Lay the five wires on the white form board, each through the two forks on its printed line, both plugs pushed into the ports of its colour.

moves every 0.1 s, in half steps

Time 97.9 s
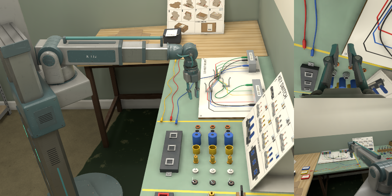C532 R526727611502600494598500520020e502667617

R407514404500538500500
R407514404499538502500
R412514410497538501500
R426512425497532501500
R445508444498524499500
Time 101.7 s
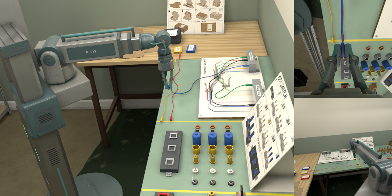C532 R499707615502599488599497490009e473653620

R481392584496494499500
R481392584494494498500
R481392582495494496500
R481392582497494497500
R482390580497494497500
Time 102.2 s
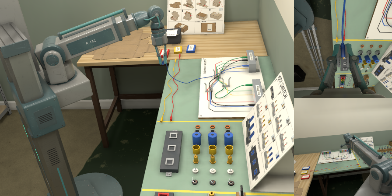C532 R495683633505599485600494495009e468634636

R483388578497494495500
R482386574499494496500
R481384570500494494500
R484386560502494494500
R486388550504494493500
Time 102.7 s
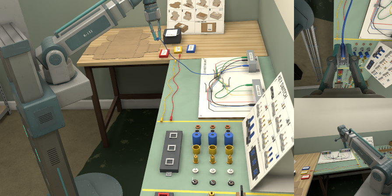C532 R491660647510598484599490499009e464613649

R491390527509494492500
R496392501516494490500
R507402465520496490500
R524418439524498491500
R552444431521504499500
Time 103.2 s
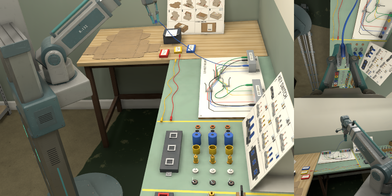C532 R492636644518598498598482500009e461595643

R578470435515510507500
R594496445504508512500
R601516449498500514500
R600528451492488512500
R599536448489478509500
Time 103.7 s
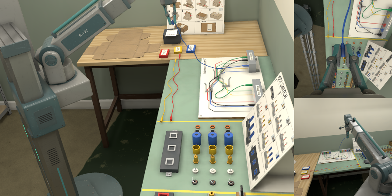C532 R513637631509600500600491500009e483591630

R596538445485470506500
R595540443484466505500
R593542442482462503500
R593542440482460503500
R591542440484460499500
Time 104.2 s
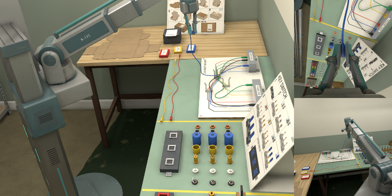C532 R533646618506599490596497528009e505598624

R591540435486460498500
R593542429488460498500
R596542424492458498500
R597546422496458499500
R594554426500456500500
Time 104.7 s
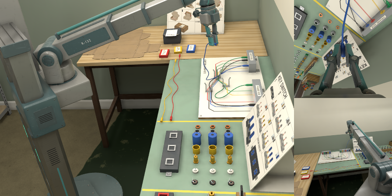C532 R554656602511598486582499557009e522606613

R585574440504456501500
R576596460506458502500
R567612482505460504500
R557620500503462503500
R551624511503464505500
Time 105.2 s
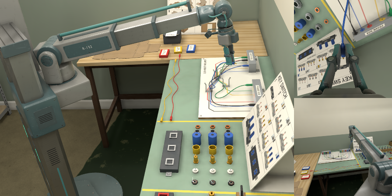C532 R570679595512599493561499580009e537624602

R544628519503466505500
R541628522503468505500
R538628525501468504500
R538628525501468504500
R537628527501468504500
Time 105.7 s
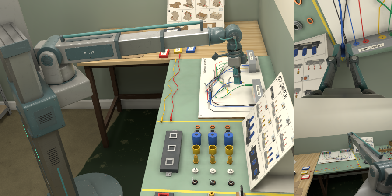C532 R579707600509600497539500592009e548648604

R538626525501470504500
R538620525501470504500
R537602523501474503500
R536582518501480503500
R535560514500486500500
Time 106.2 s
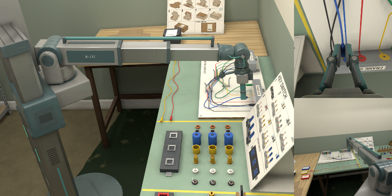C532 R587731605507600499520500598009e558670607

R534546511500490500500
R523528507
R512512502500496500500
hold
hold
R500500500
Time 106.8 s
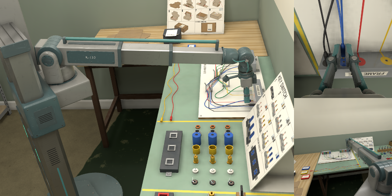C532 R591735606507600499516500599009e563676608

hold
R504498499
R511496499
R518496497
R522498497
R525500495
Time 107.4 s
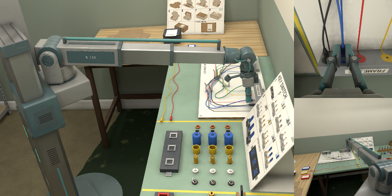C532 R594735605506600499516500599009e565675607

R527500496
R528500497
R529500495
hold
hold
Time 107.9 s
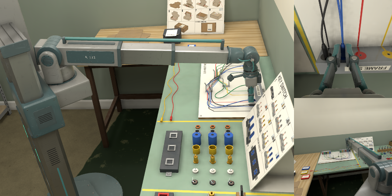C532 R596735605504600499516500599009e569675607

R513502498
R504502499
R500502500
R496500501
hold
